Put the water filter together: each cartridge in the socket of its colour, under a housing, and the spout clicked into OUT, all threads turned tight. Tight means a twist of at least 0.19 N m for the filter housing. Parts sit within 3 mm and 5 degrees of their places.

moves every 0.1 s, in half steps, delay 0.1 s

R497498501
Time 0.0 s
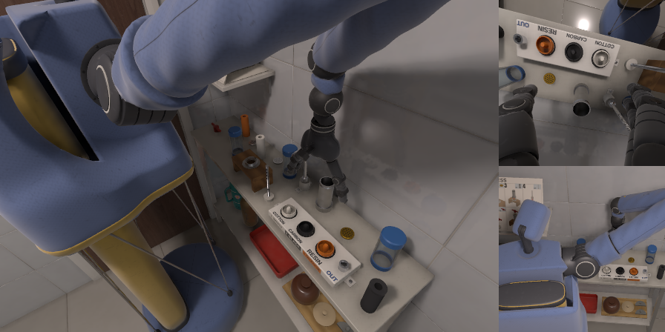C540 R537634385499600500435499576152t500408677i515590678m485590678e542483299

B497502500
B490506500
B481511500
B471516500
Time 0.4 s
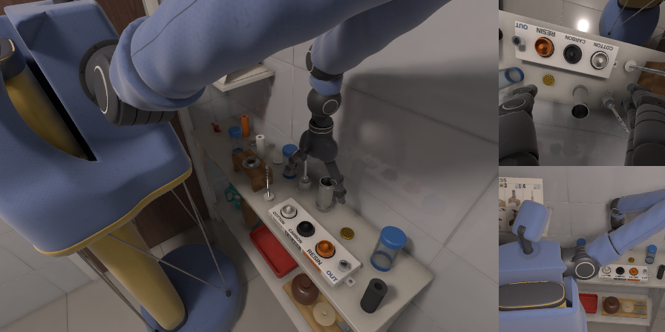C540 R534635384499600500435499576152t500408677i515590678m485590678e540483298

B462521500
B455526500
B449529500
B445531500
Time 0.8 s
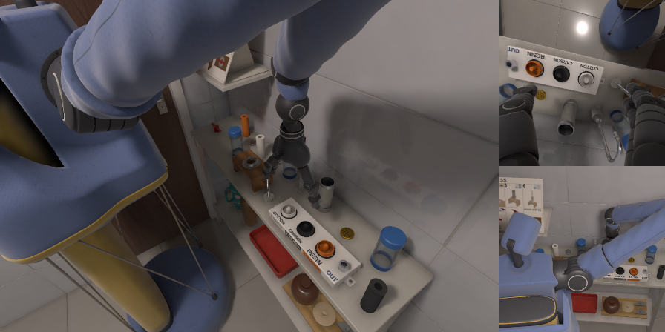C540 R514634380499600500435499576152t500408677i515590678m485590678e522482295

B443533500
B443533499
B444532499
B447530500
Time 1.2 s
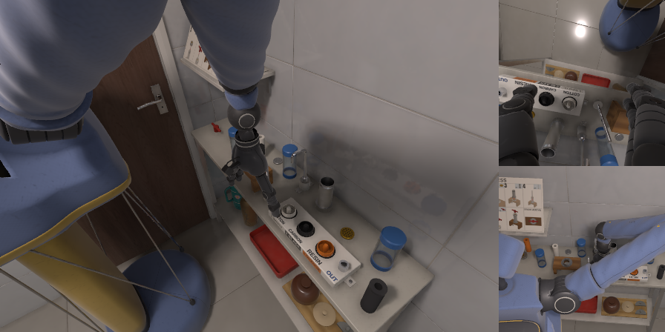C540 R486634375499600500435499576152t500408677i515590678m485590678e495483290

B452528500
B458524500
R499498502 B466519500
B475514500
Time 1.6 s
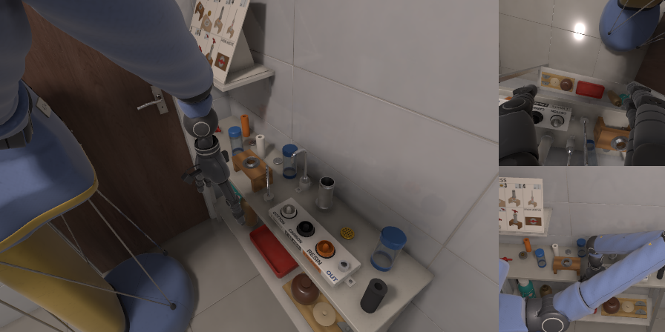C540 R465634371499600500435499576152t500408677i515590678m485590678e471483285

B484509500
hold
hold
hold
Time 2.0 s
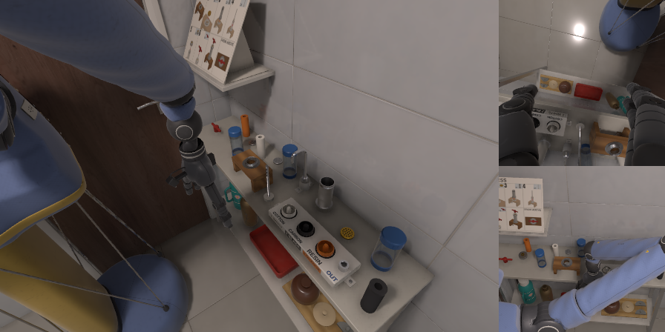C540 R457634369499600500435499576152t500408677i515590678m485590678e463483283

hold
hold
hold
hold
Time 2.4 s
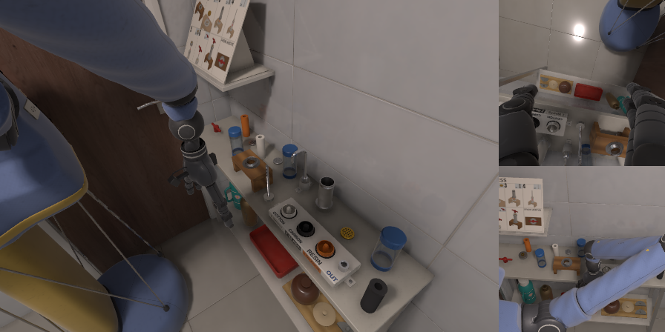C540 R457634370499600500435499576152t500408677i515590678m485590678e463483283

hold
R501498507500496500500t500501500i500499500m500499500
R513492534505470498500t500509500i500491500m500491500
R525486566510442494500t500512500i500488500m500488500
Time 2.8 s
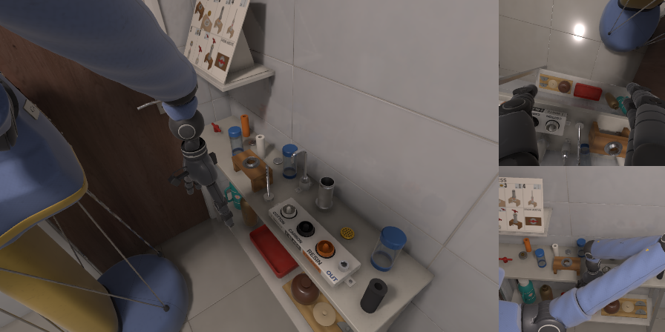C540 R457634370499600500434499575152t500408677i515590678m485590678e463483284

R536484593514422492500t500511500i500489500m500489500
R541482604516412488500t500509499i500490499m500490499
R534484605518406485500t500507500i500489500m500489500
R524486602518404480500t500506500i500489500m500489500
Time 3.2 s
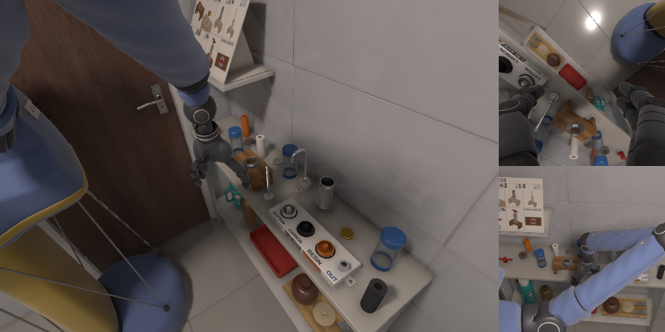C540 R466631391502599511402500521129t500423677i515574678m485574678e468481293

R515490597517406477500t500506500i500489500m500489500
R507492595516406475500t500507500i500489500m500489500
R504494593516408470500t500507500i500489500m500489500
R501498590515410467500t500508500i500489500m500489500
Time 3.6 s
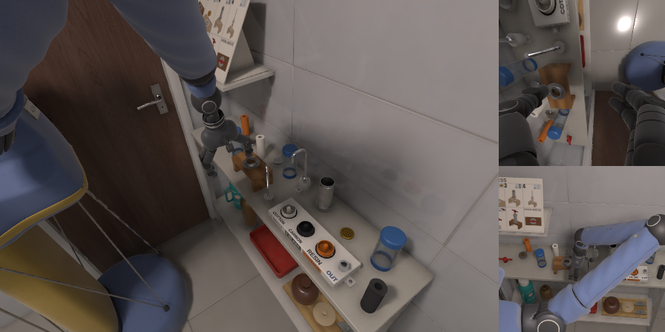C540 R470630412506597525414518453108t500431677i515561678m485561678e473481304

R501502587515412465500t500508500i500488500m500488500
R505504587513414464500t500509500i500488500m500488500
R508506586510416460500t500509500i500488500m500488500
R512508586511418458500t500509500i500488500m500488500
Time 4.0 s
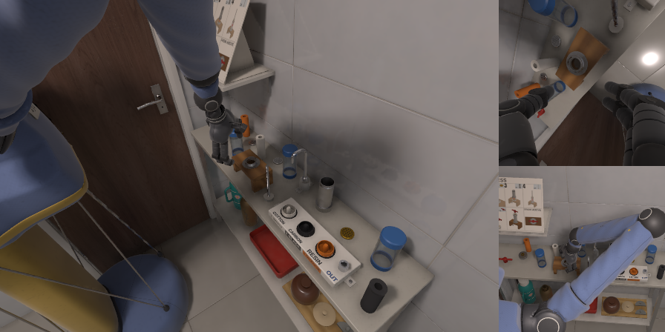C540 R472631432510592538468539414085t500440677i515548678m485548678e478483314

R514510578511422456500t500509500i500489500m500489500
R520510568509426455500t500510500i500495500m500495500
R521510557509428455500t500511500i500496500m500496500e515522522
R525508546510432453500t500512500e512522511
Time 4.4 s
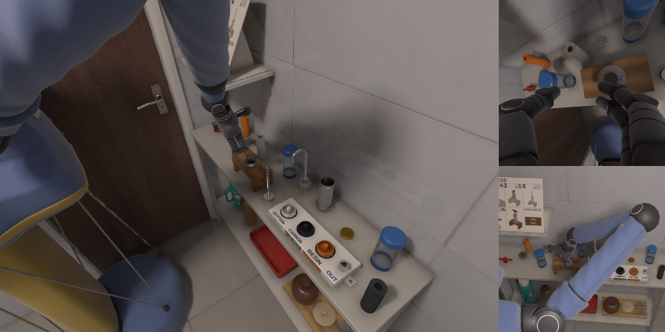C540 R476634449513586550533544416063t500451677i515537678m485537678e483486325

R529506534508434452500t500504499i500495499m500495499e512530495
R535506519506436451500t500516496i500486497m500486497e508522489
R539508508505440448500t500503499i500498499m500498499e503506499
R542516514505444448500t500516497i500492498m500492498e510516507
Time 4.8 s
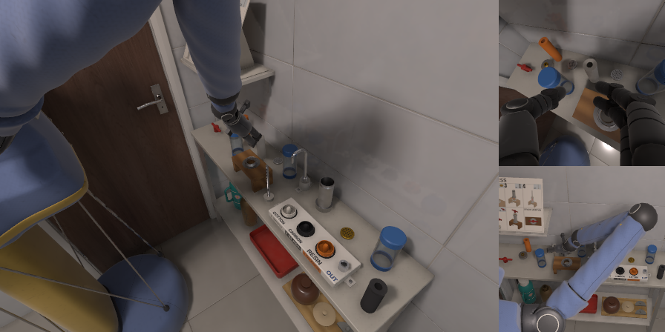C540 R482635455514579559577529443049t500460676i515532678m485532678e485489328

R541530525504450455500t500497502i500508502m500508502e520538513
R531528523504466468500i500506501m500506501
R513512509501486485500
hold
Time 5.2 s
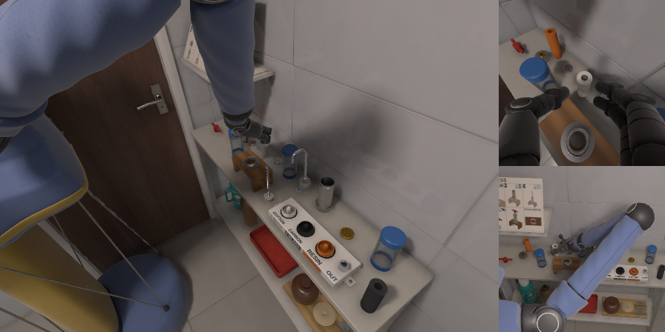C540 R492641460516572567597500476046t500465676i515534678m485534678e487493332

hold
hold
R497500501
hold
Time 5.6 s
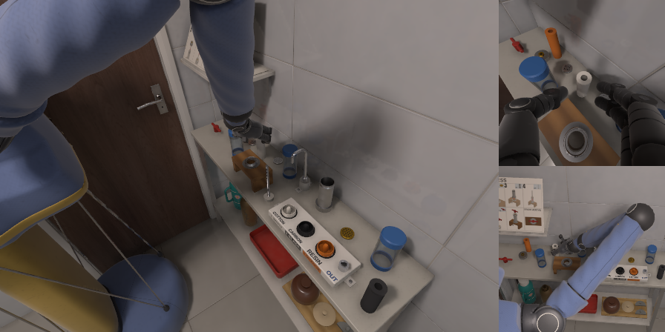C540 R491641460517572567597500476049t500464677i515535678m485535678e488493332

R497496501
Re499508490
Re497510489
Re496510491
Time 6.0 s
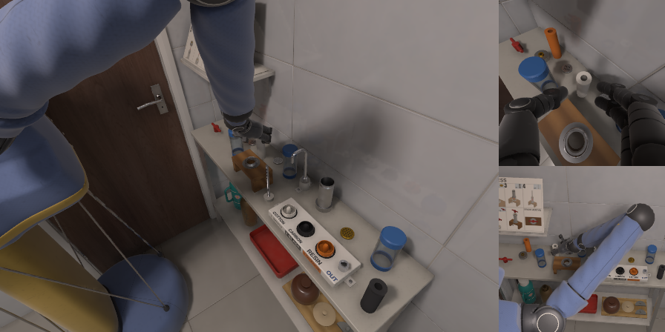C540 R491641460517572567597500476049t500464677i515535678m485535678e487493332

Re494510490
Re492512489
Re490514485
Re488514484
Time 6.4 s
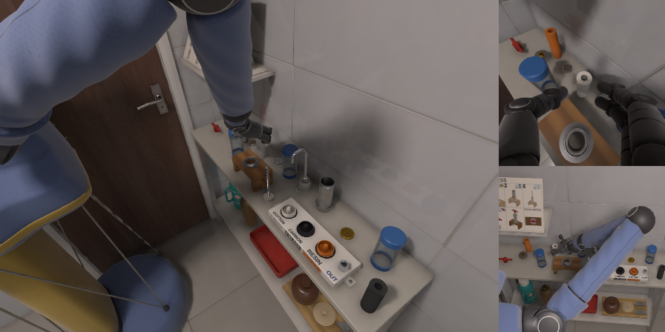C540 R491641460517572567597500476049t500464677i515535678m485535678e486495330

Re486516483
R497494501e486516483
Re486516483
Re486518483
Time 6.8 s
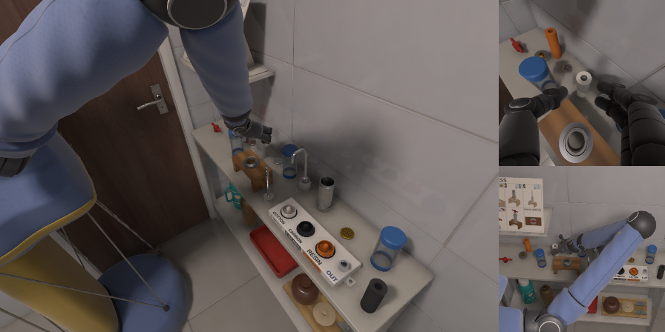C540 R492641460517572567597500476049t500464677i515535678m485535678e483497327

Re485520482
Re483520481
Re483522481
Re483522481
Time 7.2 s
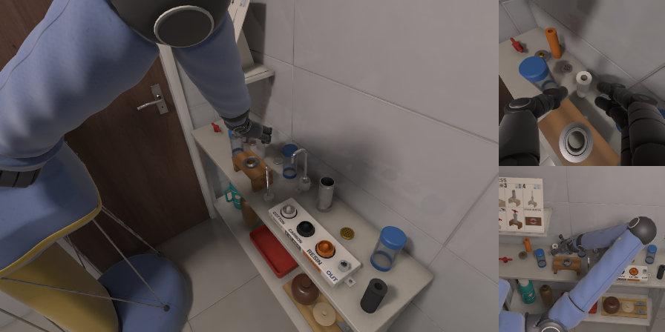C540 R492641460517572567597500476049t500464677i515535678m485535678e479501324

Re483522481
Re484522484
Re484522484
Re485524482
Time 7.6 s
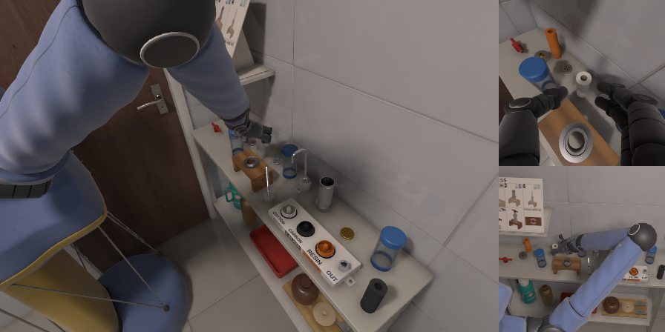C540 R492641460517572567597500476049t500464677i515535678m485535678e474504320

Re486522483
Re487520486
Re490518490
R497498501e492518489
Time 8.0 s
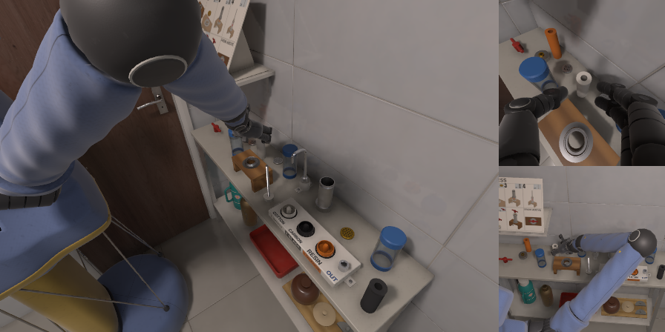C540 R492641460517572567597500476049t500464677i515535678m485535678e470508318

Re496516491
Re497514494
R497498501
hold
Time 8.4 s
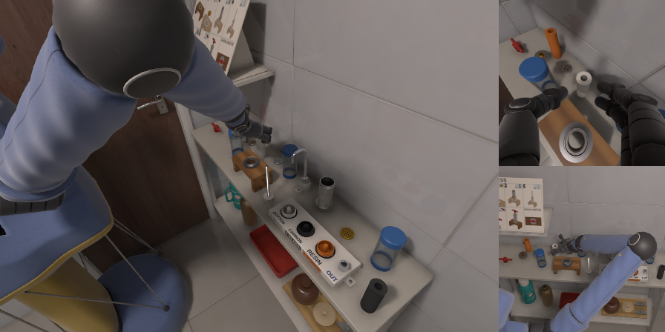C540 R492641460517572567597500476049t500464677i515535678m485535678e468510316

hold
hold
hold
R504518518
R512540536503500499500
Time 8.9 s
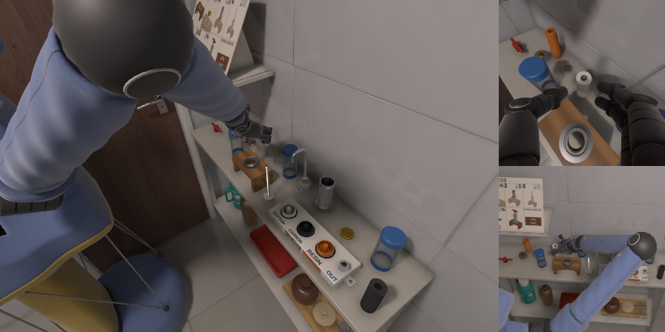C540 R492641460517572567597500476049t500464677i515535678m485535678e468510316

R514550546
R513548543e538548543
R508536536e539558521
R504526525e530546512
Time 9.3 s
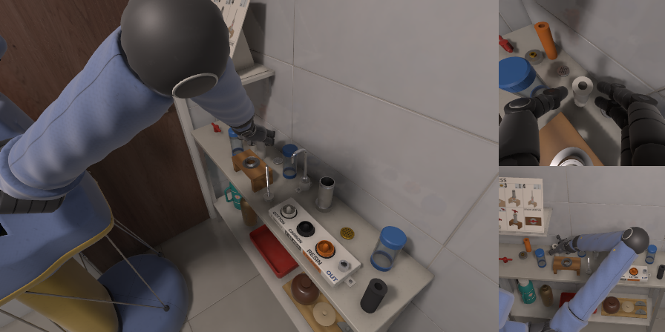C540 R495652470517572567597500476049t500464677i515535678m485535678e475516328

R500510513e516524509
R498502504
R497496501
hold
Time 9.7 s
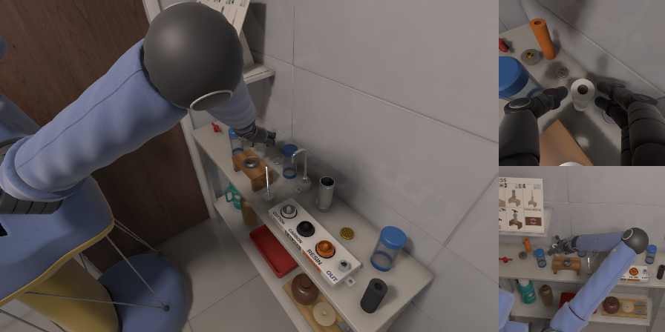C540 R496655472517571568597500476049t500464677i515535678m485535678e479522330

hold
hold
R496496500
R496494500
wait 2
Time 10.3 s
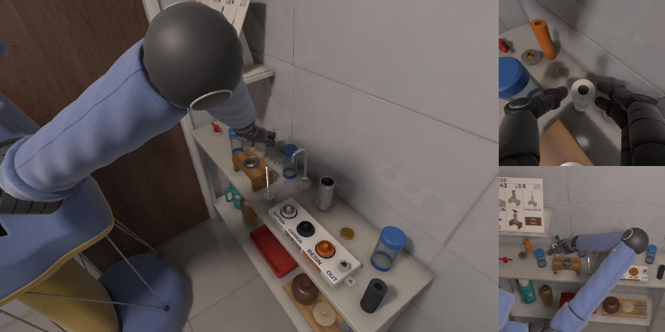C540 R496655472517571568597500476049t500464677i515535678m485535678e479522330

hold
Rt500505500i500496500m500496500
R496496500
Rt500505500i500496500m500496500
Rt500505500i500496500m500496500
Rt500505500i500496500m500496500
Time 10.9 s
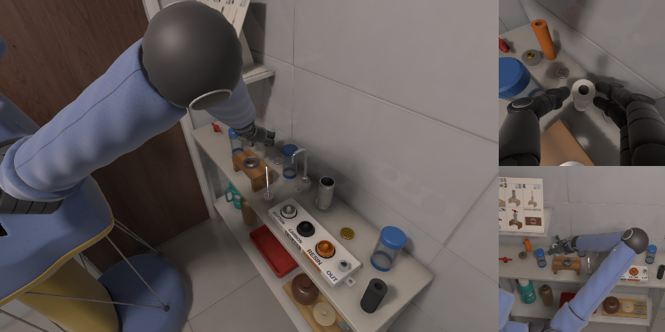C540 R495654472517571568597500476041t500468677i515532678m485532678e479521329

Rt500505500i500496500m500496500
Rt500505500i500496500m500496500
R498496499t500502500i500496500m500496500
Ri500500501m500501500
R497496501t500506498i500496499m500497499
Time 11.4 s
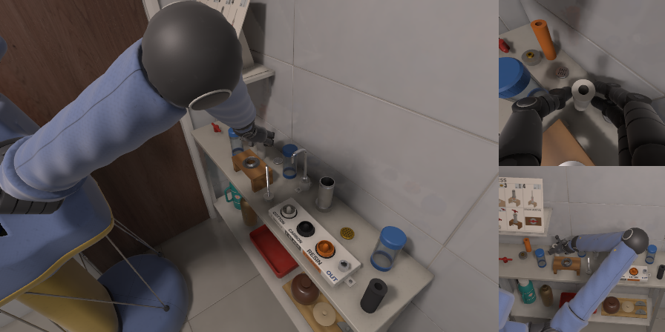C540 R495654472517571568597500476032t500473677i515528678m485527678e479521329

Rt500512496i500492498m500493498
R497496501t500516494i500488496m500489497
R498488499t500514495m500489497
R501474494t500514495i500488496m500488497
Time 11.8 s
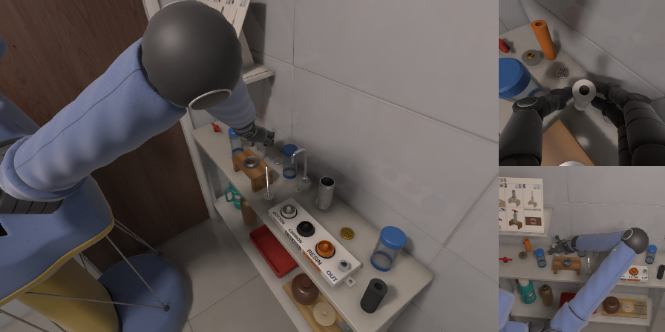C540 R495654472517571568597500476029t500475676i515527678m485527678e479521329

R506452481500502500500i500489497
R512432466
R520416447498504499500
R526410432498504499500
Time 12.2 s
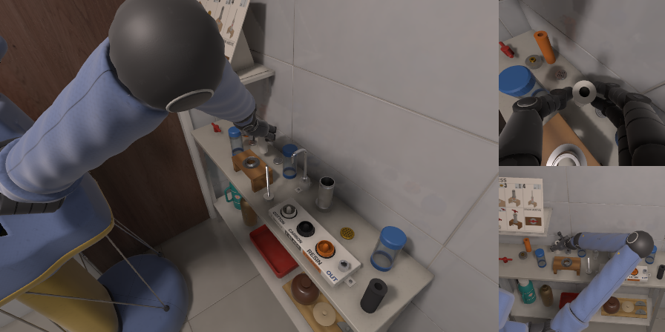C540 R498643466518571568597500475028t500476676i515526677m485527678e474517321

R527408426497506501500
R529412422497506501500
R527420421498508499500
R522428418498508499500
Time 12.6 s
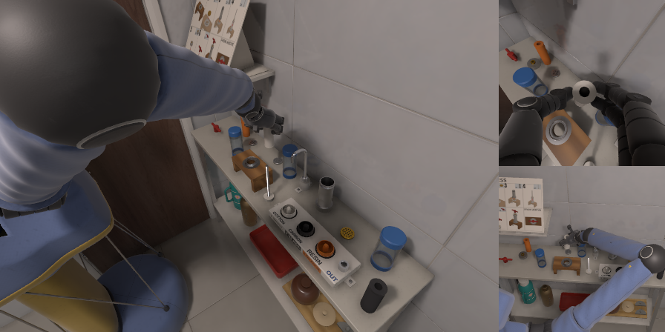C540 R504624450521572566596500470028t500476676i515526678m485527678e463513300

R511442417497510501500
R504458418497512501500
R498468419497512501500
R500472420497512501500
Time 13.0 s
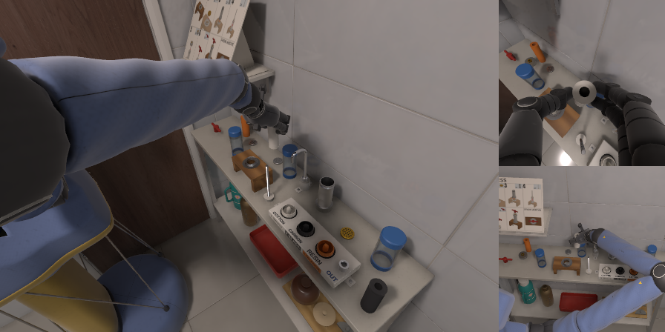C540 R507613432526572564593500463028t500476676i515526678m485527678e451515280

R504472422497512501500e466542425
R505476423497512501500e470554425
R509492421496510500500e456522442
R513506418496510500500e431464467
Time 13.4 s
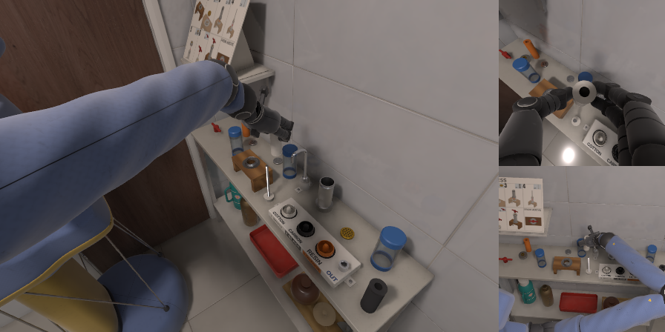C540 R508608415530573562590500456028t500476676i515526678m485527678e443524264

R515524417498512499500e425436487
R517554418498512499500e451474480
R520582422497510501500e485526469
R520598429497508501500e504548468
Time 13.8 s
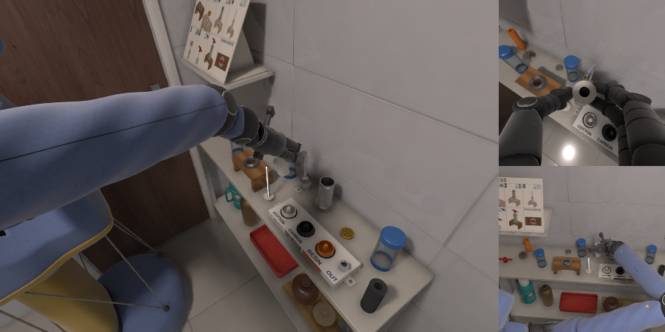C540 R512617397535573558586500449028t500476676i515526678m485527678e430516258

R515592442498506499500e509544475
R508576461498504499500
R501550478
R498520492498502499500
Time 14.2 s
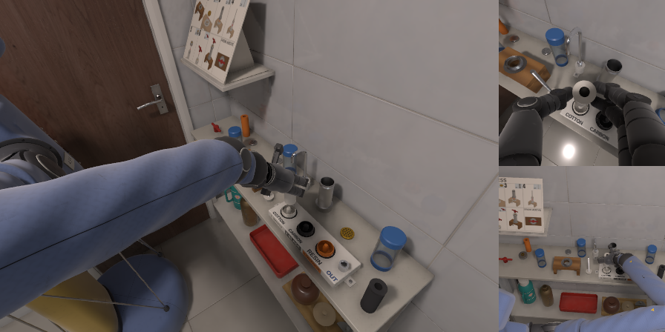C540 R516636385537574557584500446028t500476676i515526678m485527678e431525253

hold
hold
hold
R500508504490498506500
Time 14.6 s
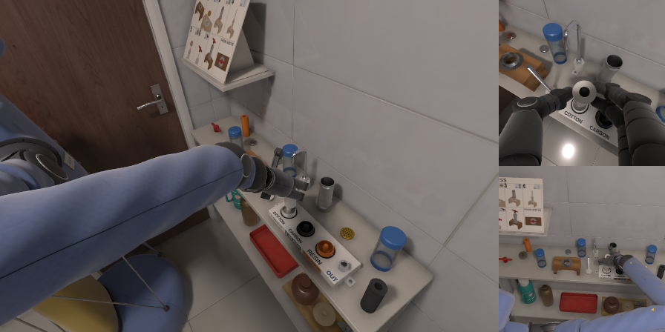C540 R516638385537574556584499445028t500476676i515526678m485527678e431526253

R500518509482496508500
R500524509485498506500
R498524504
R496522498
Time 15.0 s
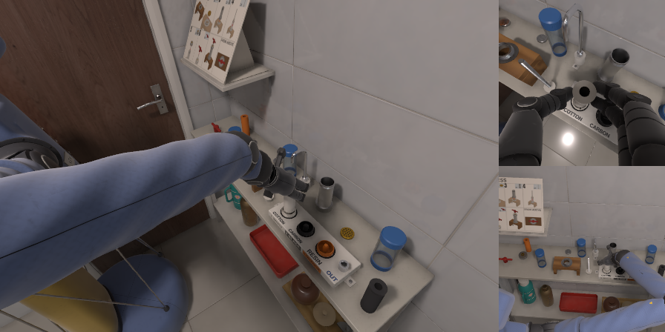C540 R516643386533580550585498447028t500476676i515526678m485527678e437525258

R496520498
R497512501
R497504501
hold
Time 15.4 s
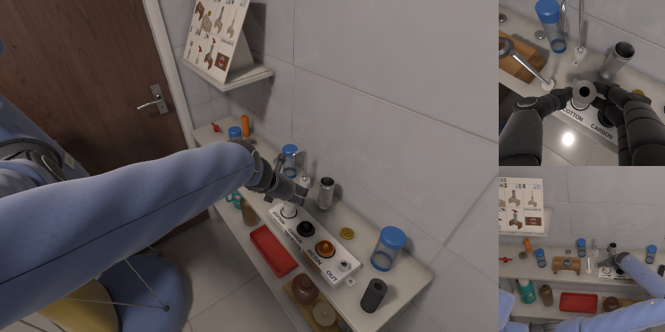C540 R516647386533580550585498447028t500476676i515526678m485527678e439528258

R497498501
Rt500509497i500492498m500491497
Rt500503499i500497499m500497499
R497496501t500499500i500501500m500501500
Rt500498500i500502500m500502500
Rt500497500i500504500m500504500
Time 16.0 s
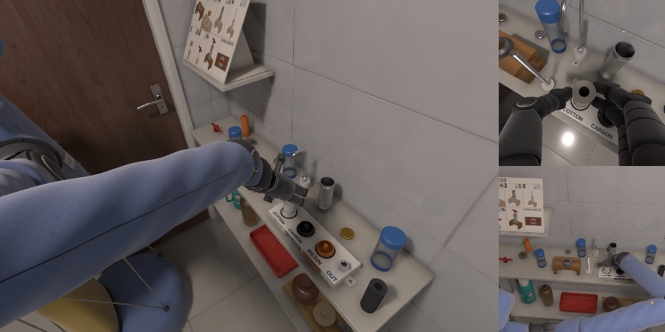C540 R516647386533580550585498447031t500474676i515527678m485528678e439528258

Rt500496500i500504500m500504500
Rt500493500i500505500m500505500
Ri500503500m500502500
Rm500501500
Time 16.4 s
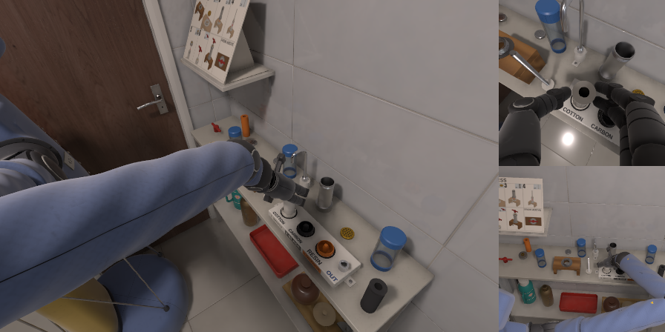C540 R516647386533580550585498447041t500469676i515532678m485532678e439528258

hold
R497494501
hold
hold
hold
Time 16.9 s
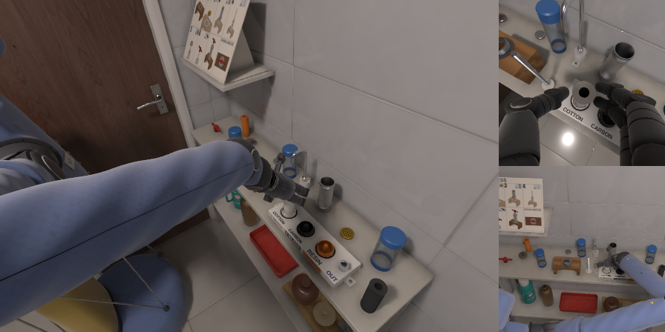C540 R516646386533580550585498447044t500466676i515533678m485533678e439528258

R495460493500502500500t500497500i500503500m500503500
R496426477500508500500
R508424447504526497500
R523448419506544497500
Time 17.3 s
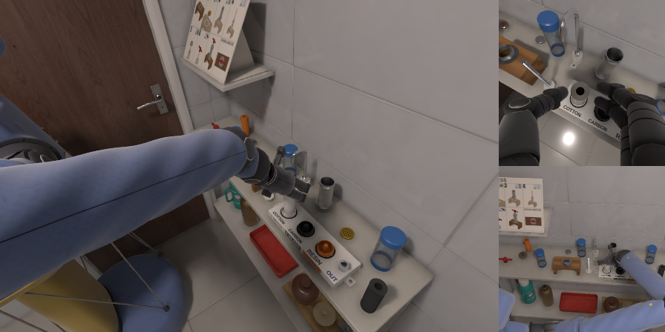C540 R516637382536580548582498442049t500464676i515535678m485535678e434522257

R540476401504552497500e448472483
R550496395504552497500e464478494
R553506394502552496500
R551508394503554495500
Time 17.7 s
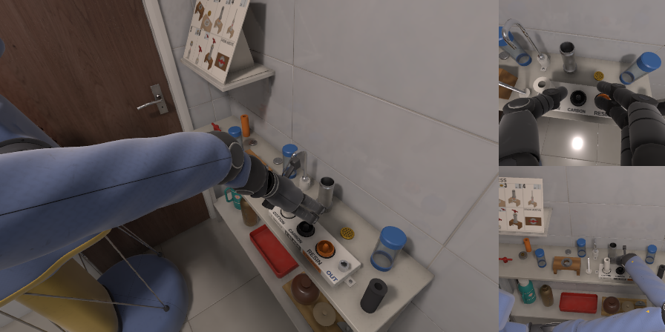C540 R526633360553578534555500416050t500463676i515536678m485535678e422516254

R551510394501560494500
R548512394501566494500
R539510391499566493500
R532510392500562491500
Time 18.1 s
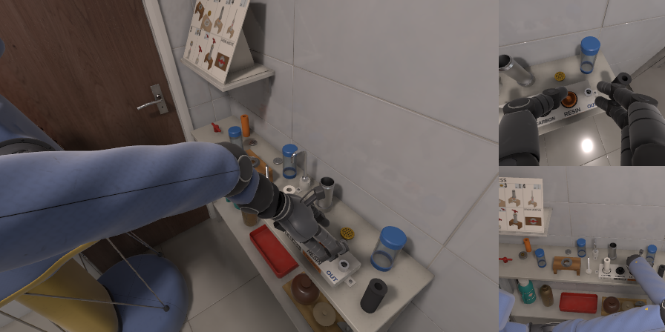C540 R536635339564575513519500402050t500463676i515536678m485535678e421513255

R533518406499548493500
R537530429497534496500
R525524459496518498500
hold
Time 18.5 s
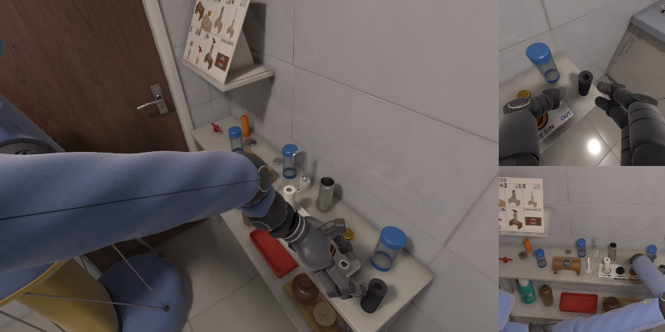C540 R544641317568573488482501402050t500463676i515536678m485535678e427513259

hold
hold
hold
hold
